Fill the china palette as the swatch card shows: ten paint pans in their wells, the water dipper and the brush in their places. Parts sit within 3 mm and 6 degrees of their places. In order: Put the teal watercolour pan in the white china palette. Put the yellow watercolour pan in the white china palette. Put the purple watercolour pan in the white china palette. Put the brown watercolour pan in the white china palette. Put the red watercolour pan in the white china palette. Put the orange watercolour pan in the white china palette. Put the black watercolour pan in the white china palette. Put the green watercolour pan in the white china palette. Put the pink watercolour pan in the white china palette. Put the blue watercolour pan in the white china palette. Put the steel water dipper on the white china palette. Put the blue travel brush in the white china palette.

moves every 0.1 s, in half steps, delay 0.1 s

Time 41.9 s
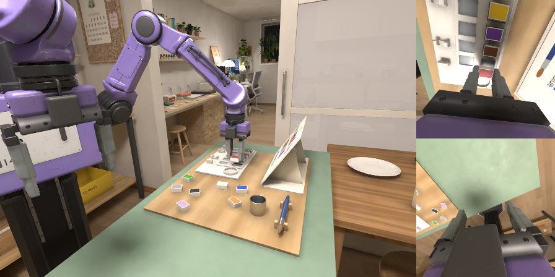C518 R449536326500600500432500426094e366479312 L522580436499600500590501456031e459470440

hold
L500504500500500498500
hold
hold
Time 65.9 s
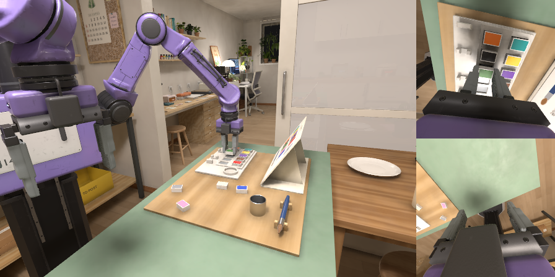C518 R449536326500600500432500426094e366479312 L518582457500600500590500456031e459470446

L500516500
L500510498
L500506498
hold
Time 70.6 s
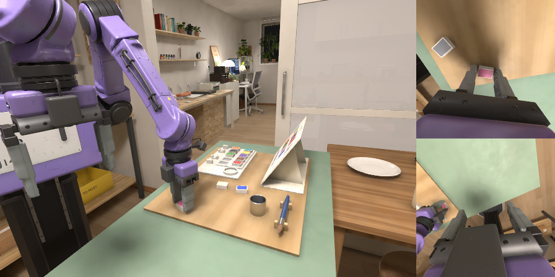C518 R449536326500600500432500426094e366480312 L480587379499600500566500425040e435468410

hold
L500500500500500500493
hold
L500500500500500500493
hold
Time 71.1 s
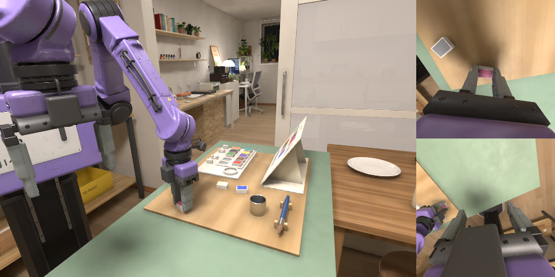C518 R449536326500600500432500426094e366480312 L480587379500600500566500425031e435468410

hold
hold
L498500500500500500493
hold
hold
L500500500
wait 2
L500484500500498498500
L503466506500496498500
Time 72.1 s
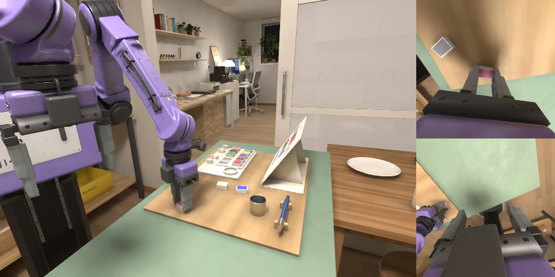C518 R449536326500600500432500426094e366480312 L480586379500600500566500425031e434468410

L513450527500492500500
L524446556500490500500
L539460584500486502500e499478546
L549476604500484500500e511484543
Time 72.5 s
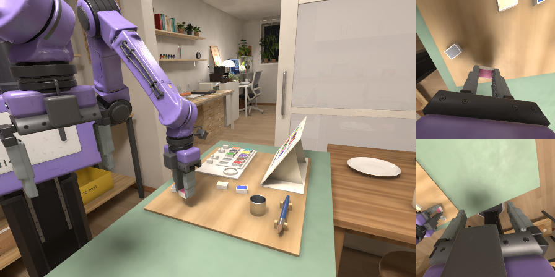C518 R449536326500600500432500426094e366480312 L484577386500600499570499429031e432463417

L554492615502482500500
L557498619502482500500
L557500619502482500500
L557500619502482500500
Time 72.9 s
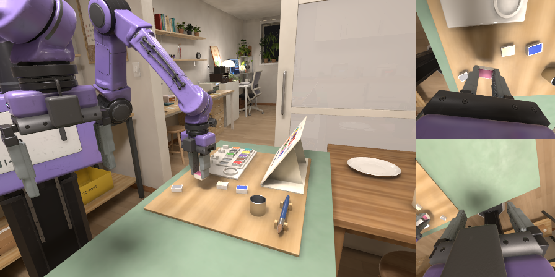C518 R449536326500600500432500426094e366479312 L494576407499600499578500437031e438462425

L557500619502482498500e536502540
L557500619502482498500e536506540
L557500619502482498500e538508540
L555502619502482500500e541512544
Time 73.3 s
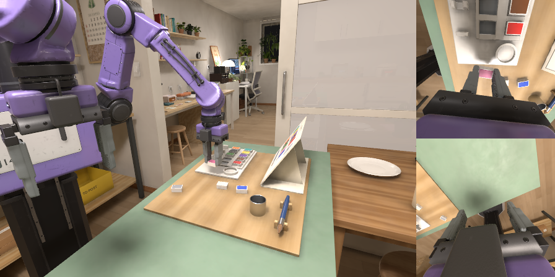C518 R449536326500600500432500426094e366479312 L504576428500600499584500446031e444463433

L554504615502484500500e543516544
L549510606502486500500e542518540
L538520580502488500500
L526526554502490498500
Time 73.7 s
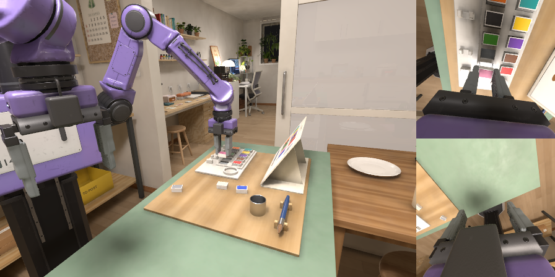C518 R449536326500600500432500426094e366479312 L513578446499600500589501454031e452465441

L515522527
L505514510
hold
L500502500500500500500
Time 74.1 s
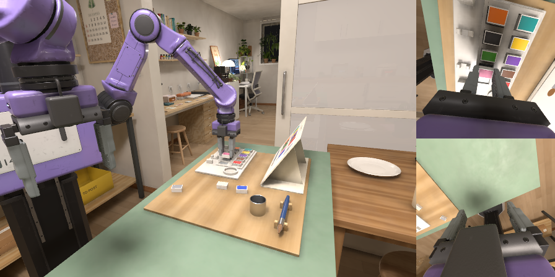C518 R449536326500600500432500426094e366479312 L514581449500600500590500456031e455467442

L500500500
hold
hold
L500506500
L500512502
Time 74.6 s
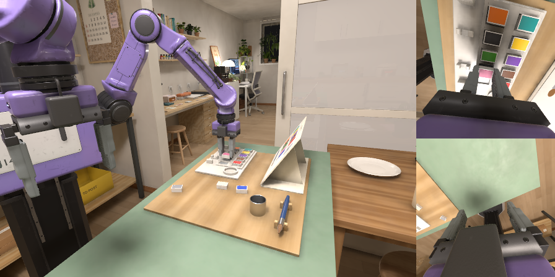C518 R449536326500600500432500426094e366479312 L514581449500600500590500456031e455467442

L502516502
L502514502
L500510500
hold
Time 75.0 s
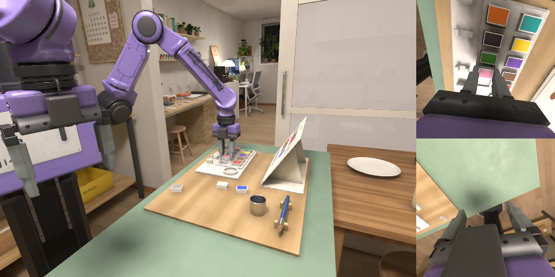C518 R449536326500600500432500426094e366479312 L515584450500600500590500456031e457468442

L500504500
L500502500500500500510
L500500500500500500509
L500500500
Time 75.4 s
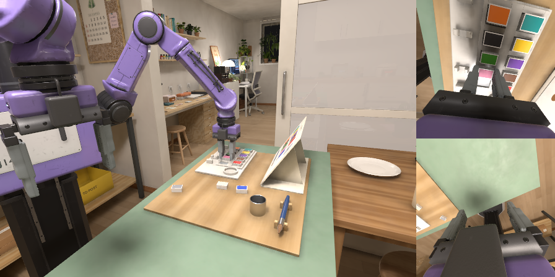C518 R449536326500600500432500426094e366479312 L515585450500600500590500456041e457469443

hold
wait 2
L500484498500498500500
L501468492
L505454467500494500500
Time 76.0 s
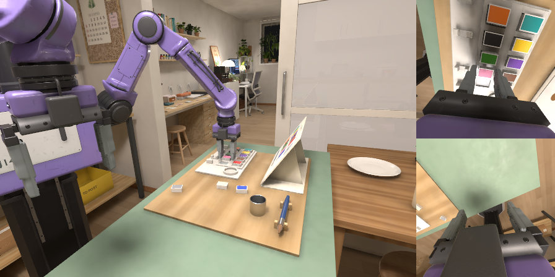C518 R449536326500600500432500426094e366479312 L515582449500600500590500457040e456468442

L508452439500490500500
L513464408500486500500
L517480388500484500500e493506430
L517494376500484500500e500516426
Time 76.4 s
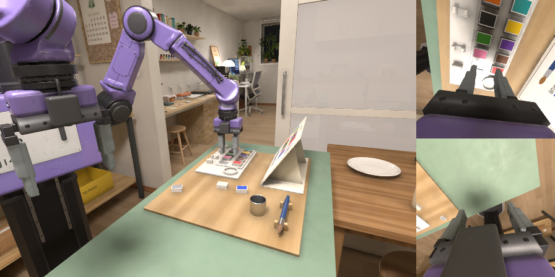C518 R449536326500600500432500426094e366479312 L516576435500600500593500464040e452466434

L519500371498484500500e503520427
L519500371498484500500
L519502375498484500500
L518508382500484500500
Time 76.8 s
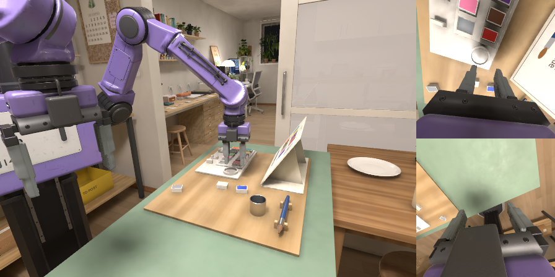C518 R449536326500600500432500426094e366479312 L520575412500600500596500473040e453471421

L515518394500486500500
L512528420498488500500
L507534451498492500500
L504528477
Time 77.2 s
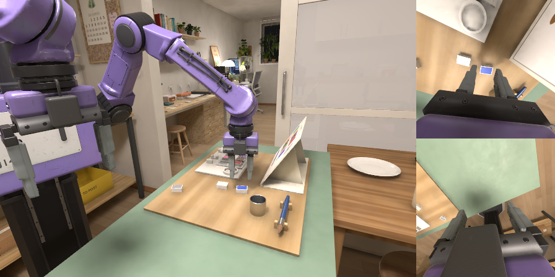C518 R449536326500600500432500426094e366479312 L522580397500600500598501481040e455476413

L501518494
hold
hold
hold
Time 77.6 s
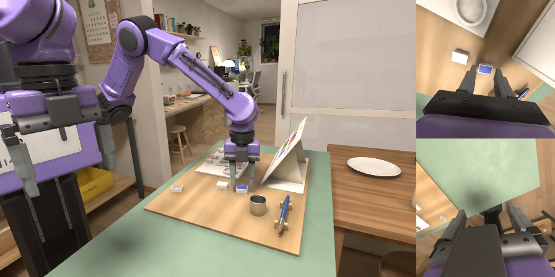C518 R449536326500600500432500426094e366479312 L522582396500600500598500481040e456478412

L500508502
L498516502
L498522502
L498522500
L500516500
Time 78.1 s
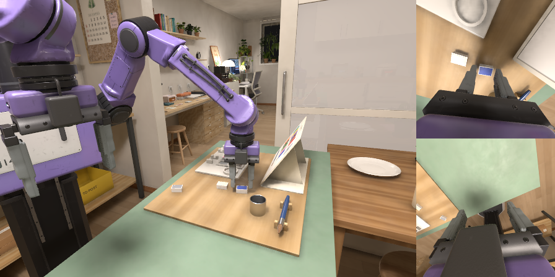C518 R449536326500600500432500426094e366479312 L522585396500600500598500481040e457479412

L500510500
L500504500
Le495502490
hold
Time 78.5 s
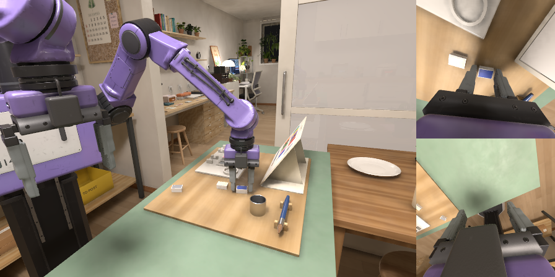C518 R449536326500600500432500426094e366479312 L522587396500600500598500481040e458479411

L500500500500500500493
hold
L500500500500500500493
L500500500500500500493
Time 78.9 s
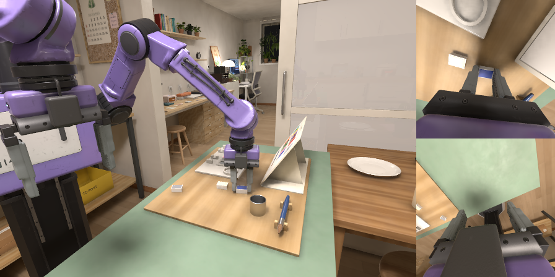C518 R449536326500600500432500426094e366479312 L522587396500600500598500481032e457480411

hold
hold
L500500500500500500493
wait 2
L498482502
L497464508500502500500
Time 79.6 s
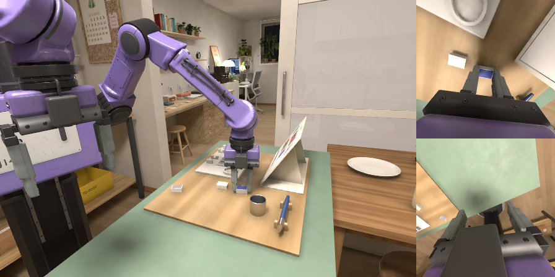C518 R449536326500600500432500426094e366479312 L522586396500600500598500481031e457479411

L491446533500508498500
L485444564500512500500
L476458597500516500500
L470478618500518502500
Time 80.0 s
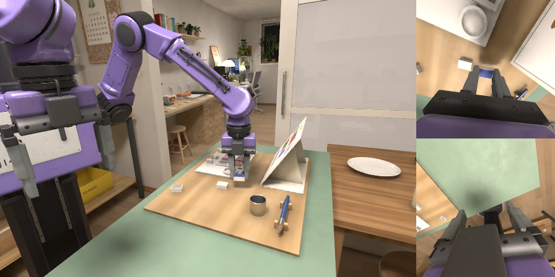C518 R449536326500600500432500426094e366479312 L519577405500600499597499475031e453472418

L467492630502520500500
L465498632502520500500e485470568
L467504626502520500500e488476564
L470510616500518500500e494484561
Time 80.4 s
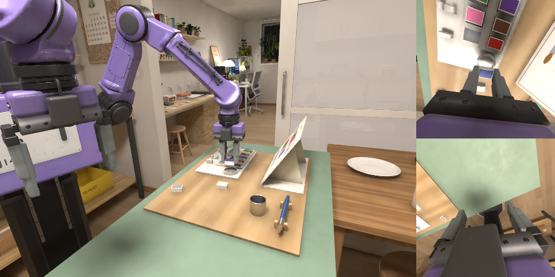C518 R449536326500600500432500426094e366480312 L514576429501600499593499463031e450466431

L477520589502514500500
L484526562502510500500
L493522531502506500500
L497514512
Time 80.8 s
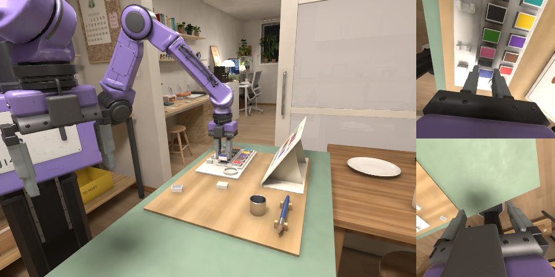C518 R449536326500600500432500426094e366479312 L511580441500600500590499457031e452466438

hold
hold
L500500500
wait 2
L500506500
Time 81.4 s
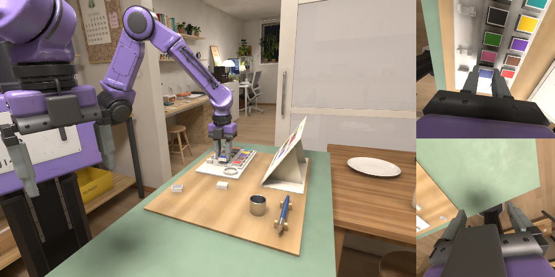C518 R449536326500600500432500426094e366479312 L511581442500600500590500456031e452466438

L500512500500500502500
L500516502
L500516500
L500512500
